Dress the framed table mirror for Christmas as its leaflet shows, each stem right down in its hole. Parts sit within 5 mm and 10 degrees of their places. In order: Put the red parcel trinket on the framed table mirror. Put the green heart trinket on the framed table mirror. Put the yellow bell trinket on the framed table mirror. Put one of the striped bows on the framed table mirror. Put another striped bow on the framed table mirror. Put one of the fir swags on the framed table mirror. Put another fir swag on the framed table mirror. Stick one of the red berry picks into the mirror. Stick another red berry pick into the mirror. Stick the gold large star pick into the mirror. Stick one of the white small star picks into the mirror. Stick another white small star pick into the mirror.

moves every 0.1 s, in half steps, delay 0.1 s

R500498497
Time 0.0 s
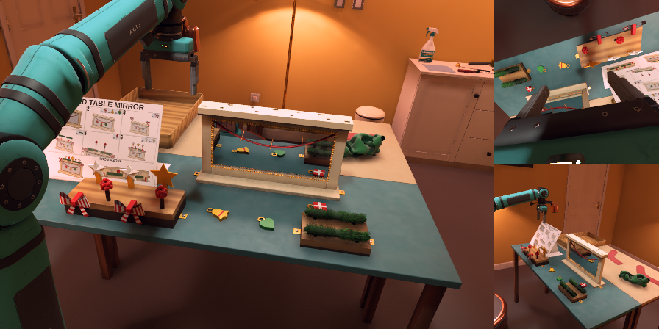C530 R458580472500600500402500519110

B505498500
B517494500
B530489500
B537486500
B534487500
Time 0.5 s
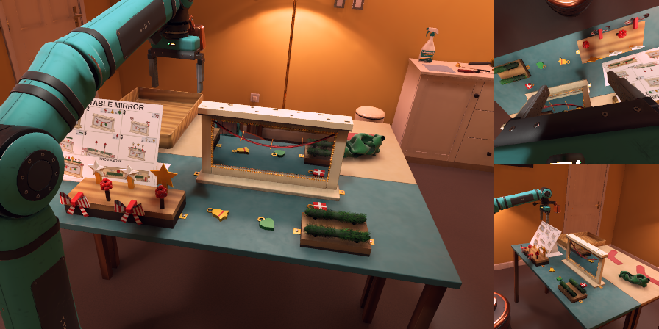C530 R464581482500600500402500519110

B521492500
hold
hold
hold
hold
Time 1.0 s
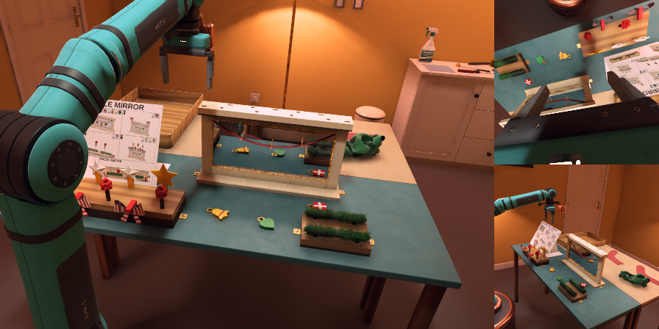C530 R466580486500600500402500519110

hold
hold
R502500497
R519512501501508498500
R543528506502516497500
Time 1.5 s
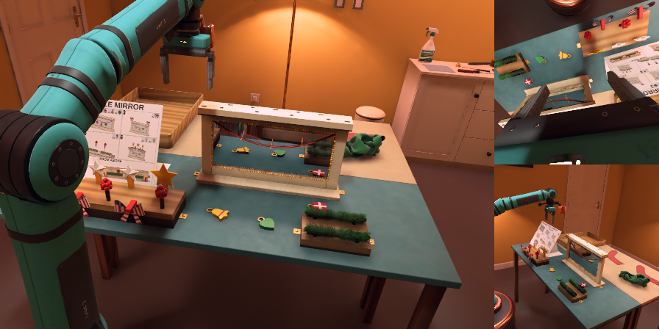C530 R467581486500600500402500520110

R572546510505526494500
R592560512507532493500
R604568513509538491500
R610572515509540491500
R611572514507540490500
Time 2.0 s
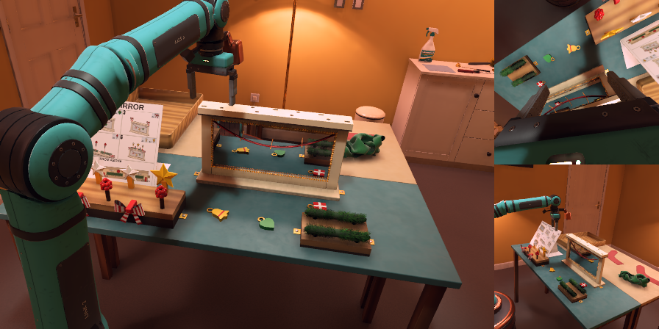C530 R488595490506600504410503544110

R612574512507538490460
R609574510508538489460
R609578510510538490460
R607578509510538490475
R610578508509538491500
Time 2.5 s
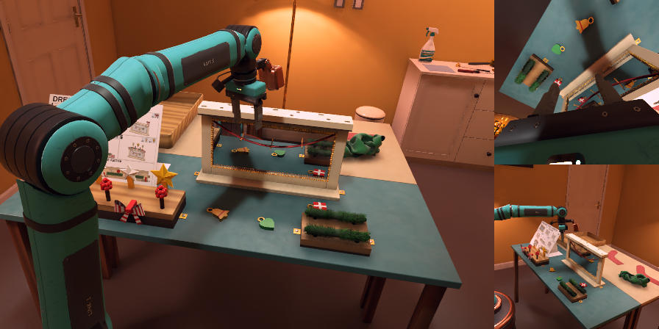C530 R513613492514599507428505570061

R610576508509538491500
R611574511509538491500
R611570511510536490500
R613568510511534491500
R615566509511534491500
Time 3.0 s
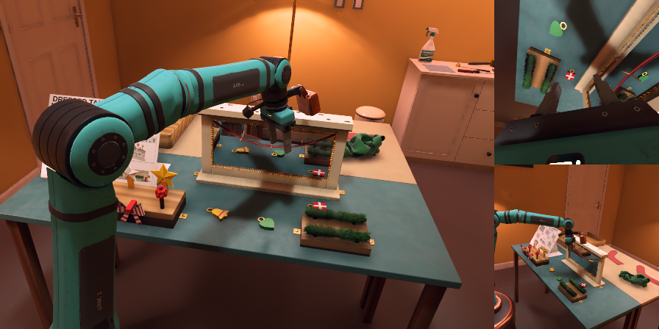C530 R539630495522597509452503588061

R613568510513534492500
R609572510511536491500
R602580509511536491500
R585592509506540492500
R563604511503542492500
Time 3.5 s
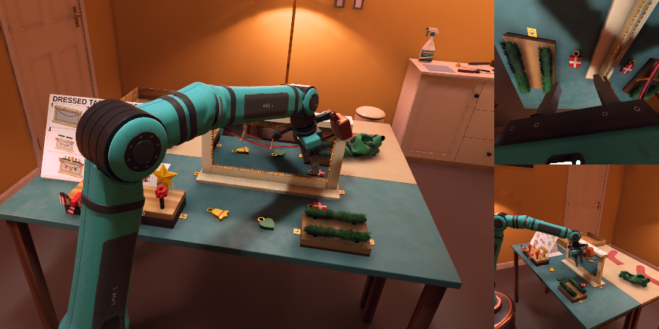C530 R564649497530595509479497598061

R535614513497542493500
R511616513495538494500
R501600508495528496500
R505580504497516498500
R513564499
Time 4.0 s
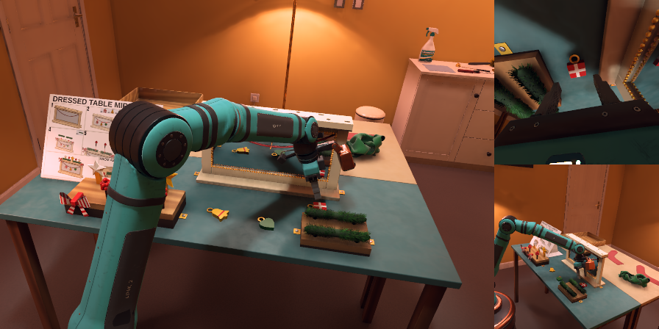C530 R569673499534594499506500600061

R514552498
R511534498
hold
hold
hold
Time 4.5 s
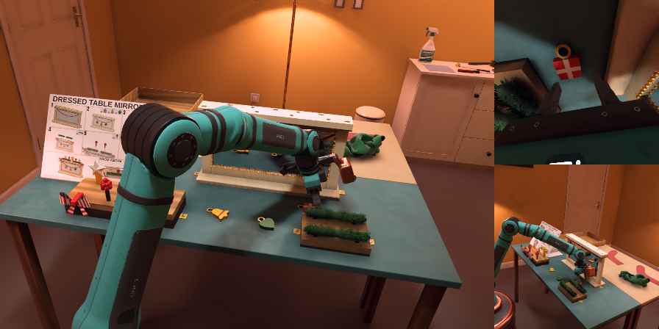C530 R571681499534594498506500600061

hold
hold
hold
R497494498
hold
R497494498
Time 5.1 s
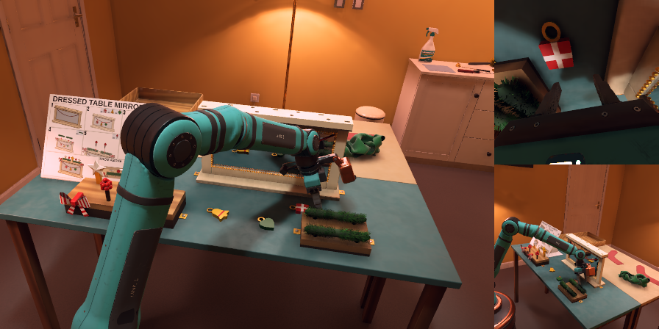C530 R571681499534594498506500600061

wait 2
R481484496500504497500
R459472495499506494500
R433458494499510492500
R420456491497512490500
R418462487498514489500
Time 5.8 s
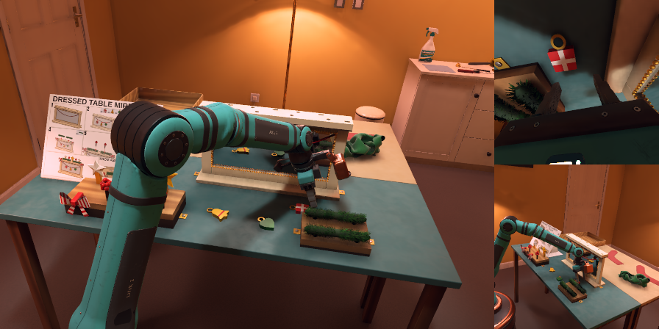C530 R561675498538592495512500599061

R429476488500512490500
R461504489
R495528494
R516544495
R518540496
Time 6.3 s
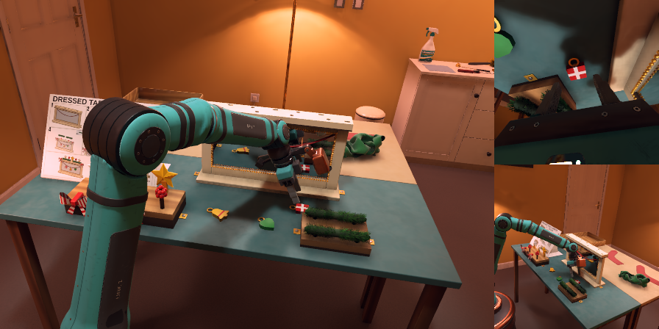C530 R553676497542591493517500599061

R511524495
hold
R498500499
hold
hold
R504508498
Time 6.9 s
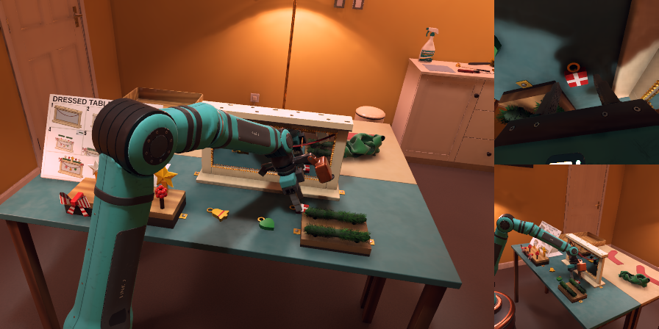C530 R555680496542591493517500599061

R510520497
R511526498
R508520499
R504508498
R501502498
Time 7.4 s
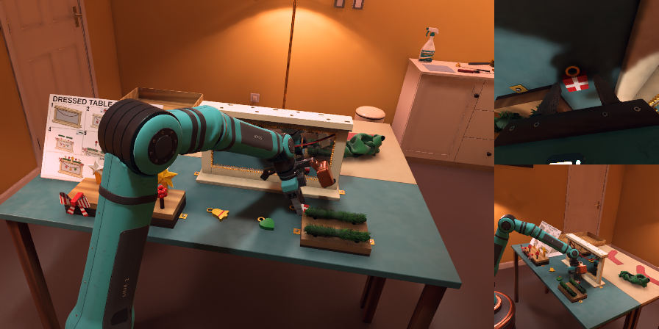C530 R557685496541591493517500599061

hold
R498498499498500499460
R498496499498500499460
R498496499500500500460
R498496499501500498490
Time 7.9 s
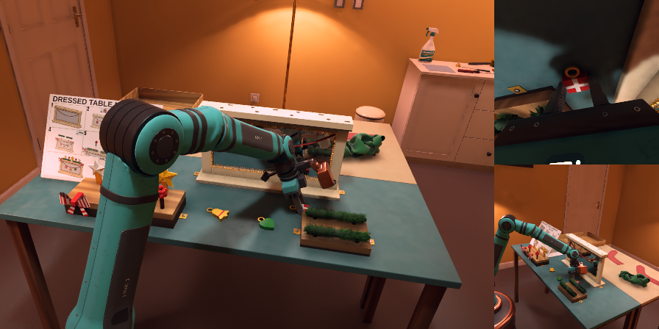C530 R558685496542590492517501599041

R498496499501500498490
R498498499500500500490
hold
hold
R497496498
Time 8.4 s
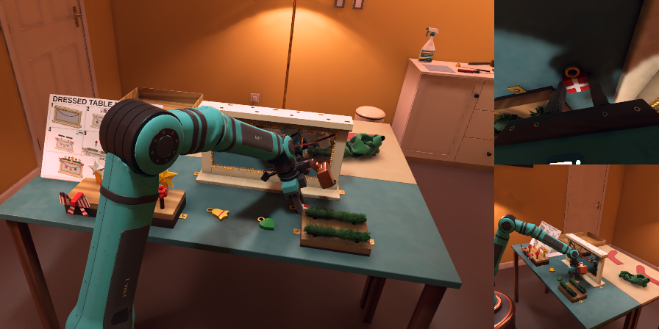C530 R558685496542591493517500599041

hold
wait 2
R498474499
R497452500503502500500
R486438502509508504500
R474444506517514510500
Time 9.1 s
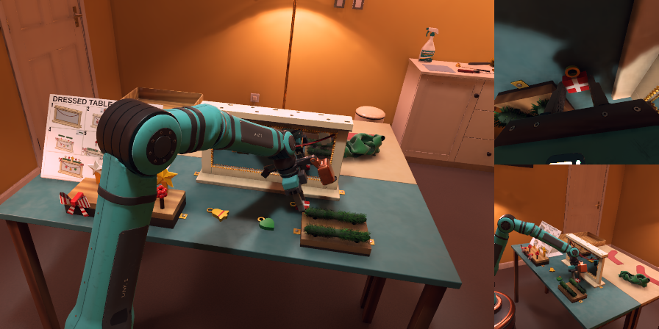C530 R557679496541591494518499598041

R460456511525518516500
R455468514530522519500
R452474515531524522500
R452478515531524522500
R453480518531524522500
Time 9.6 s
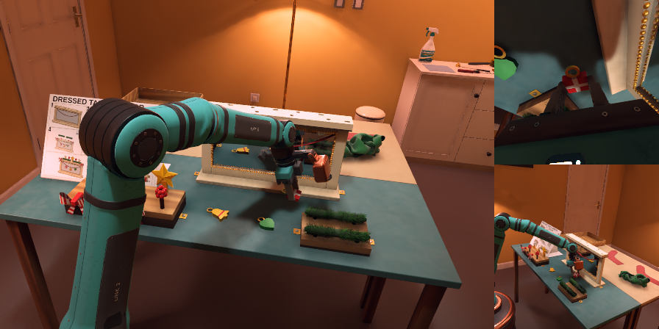C530 R548672500527596508537481591041

R453478518532524521500
R453478518532524521500
R454478516531524522500
R451476516531524522500
R453476518531524522500
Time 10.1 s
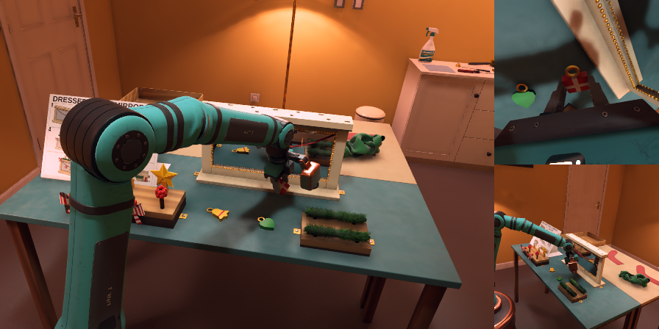C530 R537667504515595528558468575041

R453476518531524522500
R453476518531524522500
R454476519531524522500
R454476519531524522500
R455474517531524522500
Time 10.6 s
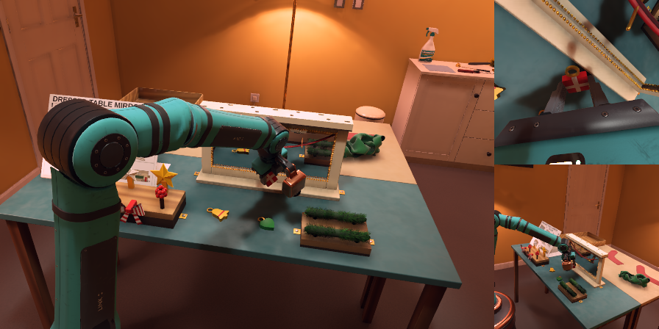C530 R527663509507587549577464553041

R455476517531524522500
R457474518531524522500
R457474518528526523500
R459472520528526523500
R458472517528526523500
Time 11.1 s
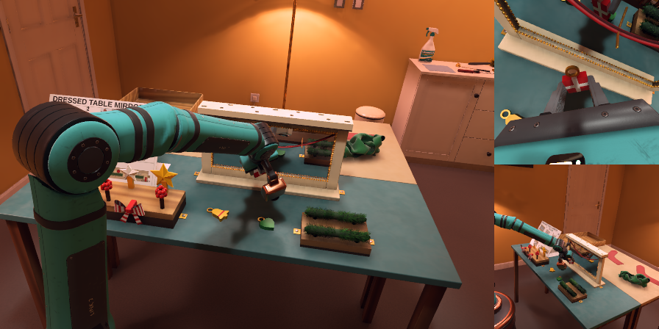C530 R517657514504574567591470528041

R458472517528526523500
R458470517528526523500
R458466517527526524500
R460468518527526524500
R460468521527526524500
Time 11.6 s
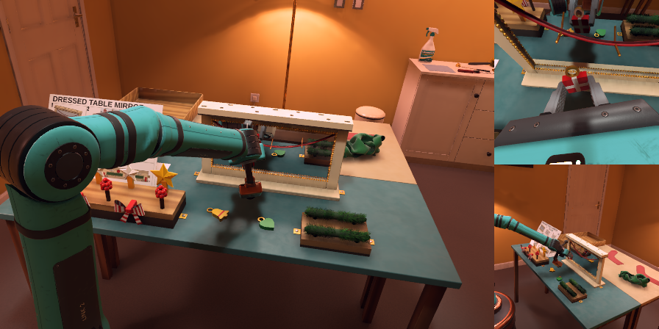C530 R508651518508559580599484502041

R463472520524524525500
R471478523519520521500
R478484526514516515500
R489492519507510507500
hold
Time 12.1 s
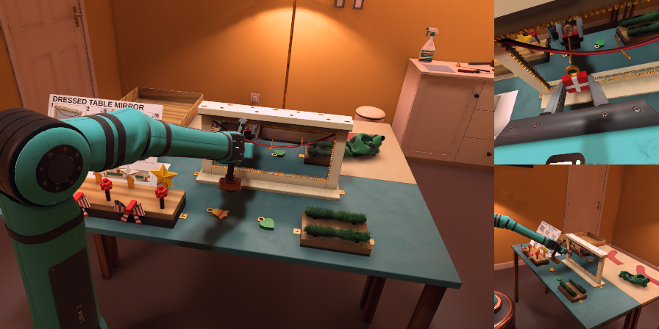C530 R502647524513549586599500485041

R500496500
hold
hold
R500500510
R501504523502498501500
R502506531
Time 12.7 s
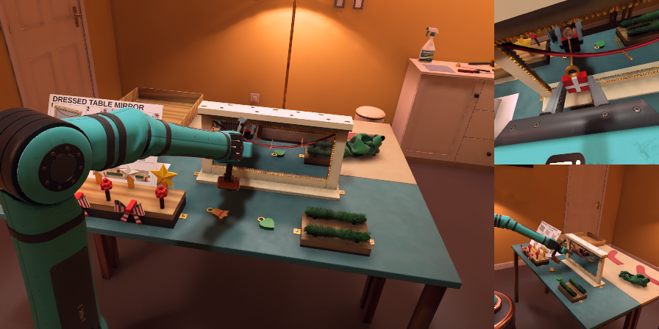C530 R502647525513549586599500485041

R502506531
R502504531
R502508528
R502510524
R501510516
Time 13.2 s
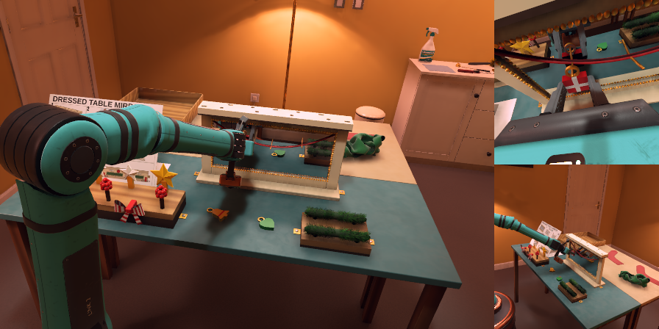C530 R503649533512548587599501486041

R500506507
hold
hold
hold
R498498499500500500515
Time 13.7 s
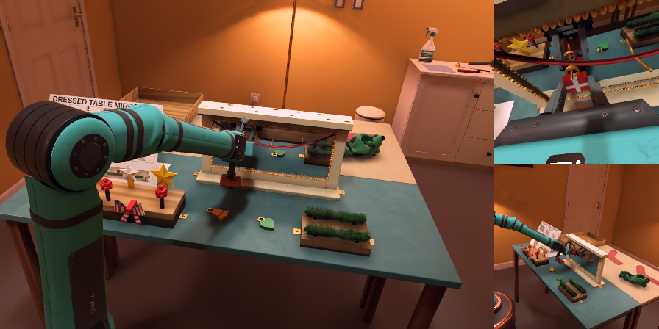C530 R504651534512548587599501486041

hold
hold
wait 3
R496486478
R493476458
R493468438497496498500
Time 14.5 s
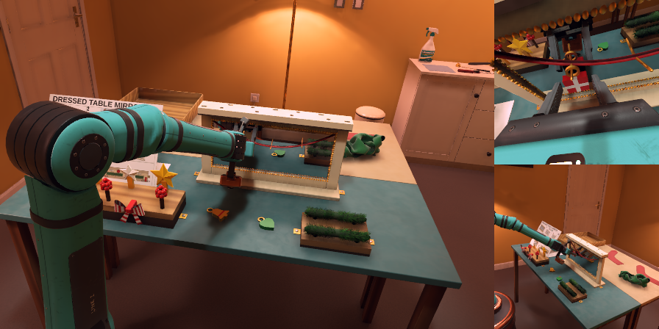C530 R503649531512548587599501486056

R495476435492492494500
R503496438481484489500
R511514444473480486500
R515530452466478485500
R518534454463478486514
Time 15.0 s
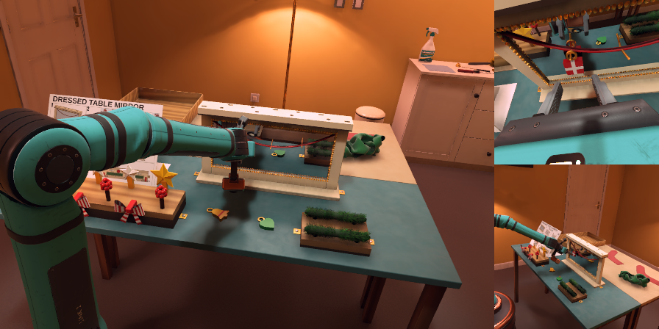C530 R504648519507558581600493496056

R517534456462478485500
R517530456461478486500
R519526457459480485500
R519526457459480485500
R516522457459480485500
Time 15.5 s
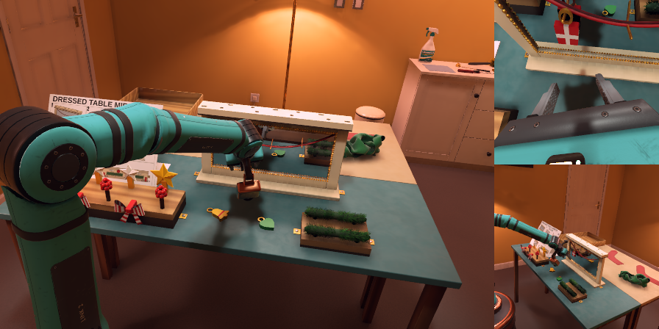C530 R508656509503579561597484517070

R516522457461482486500
R516520457459484485500
R519522457458484487500
R518520458458484487500
R520518458459484485500
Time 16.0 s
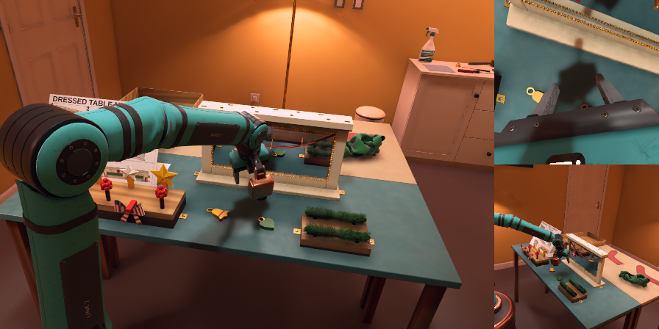C530 R513662498506595530591483538070

R519518460459484485500
R519518460457484484500
R519520460456484486500
R518518458459484485500
R519518460459484485500
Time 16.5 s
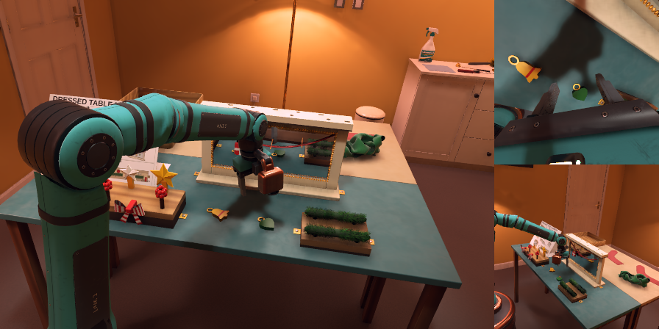C530 R517666489514599502584487553070

R519514460459484485500
R521516461458486487500
R523520462461488486500
R522532466470490491500
R519542470480494493500
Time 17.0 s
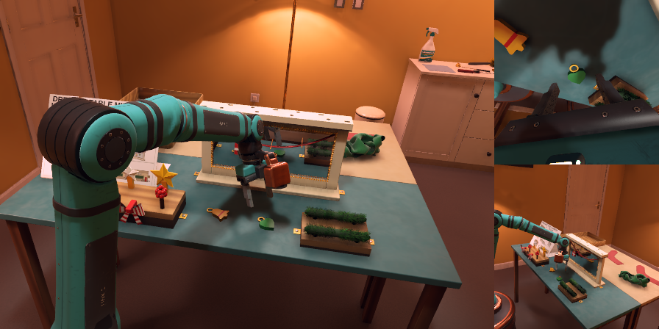C530 R522670480526593474577497564070

R519550474
R515548479
R509530487
hold
R497500498
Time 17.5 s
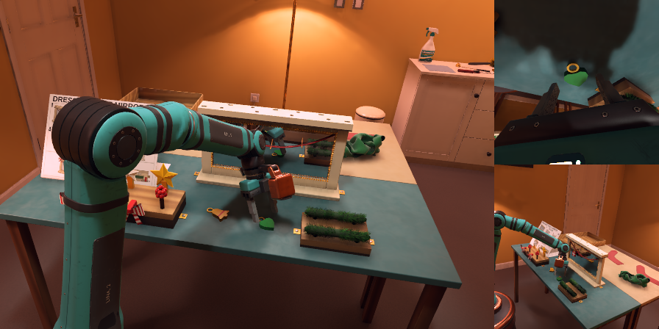C530 R526680476528591468575500566070

hold
hold
R502510497500498500500
R506520492
R507524490
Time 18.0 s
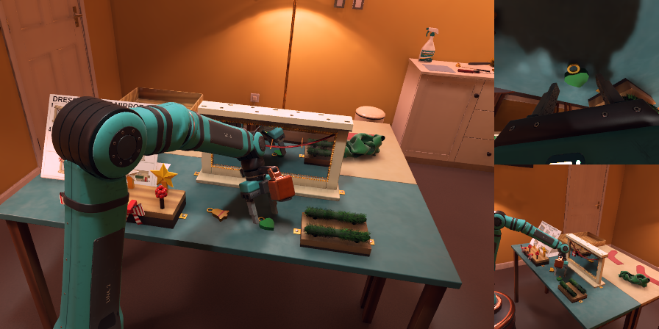C530 R526682475528591469575500566070

R504518491
R502510494
hold
hold
R498498499498500499460
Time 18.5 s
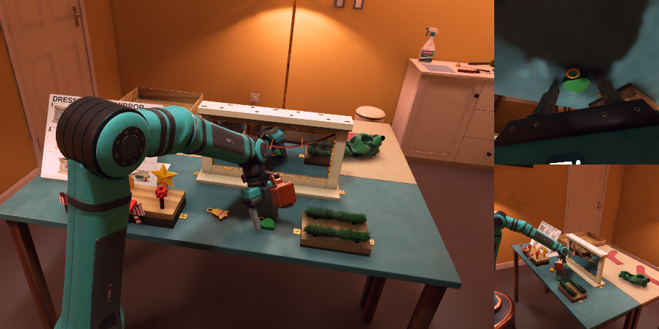C530 R528685474528591469575500566070

R498498499498500499460
R498498499500500500460
R498498499500500500490
R498498499500500500490
R498498499500500500490
hold
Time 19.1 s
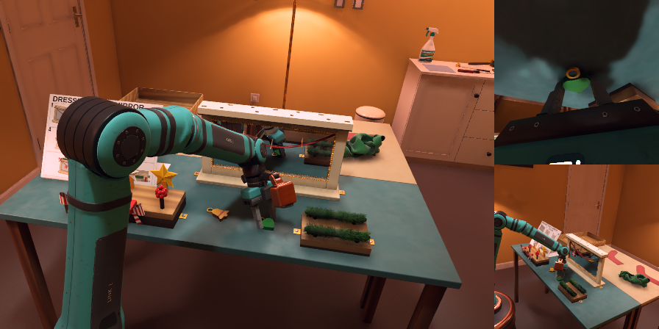C530 R528685474528591468575500566048

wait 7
R498478496
R498456499503500500500
R503438507510504503500
R507440515520508507500
R512450524527512510500
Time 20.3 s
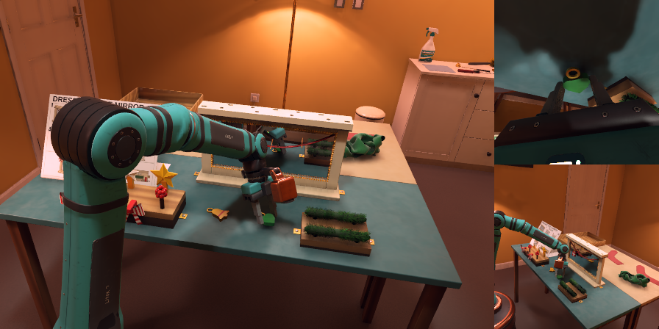C530 R528678475527592471576498565048

R514462528535514510500
R517470532539514511500
R518472533541516512500
R518472533541516512500
R517472535539516514500
